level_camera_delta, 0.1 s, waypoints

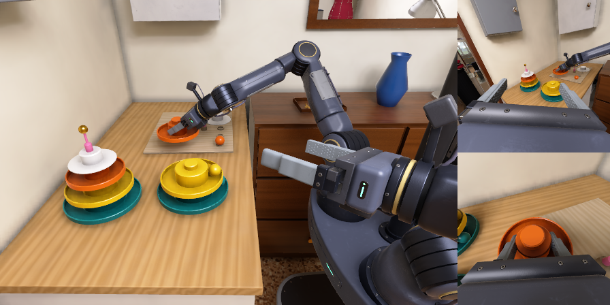R -193 432 897, -79 57 23, 28 0 96, 63. L 90 199 327, -74 7 67, 66 28 70, 110. Base. Camera 526, -1 52 86, 100 1 0

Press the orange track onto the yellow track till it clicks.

R528465409500481501490 L500500499 B500500501
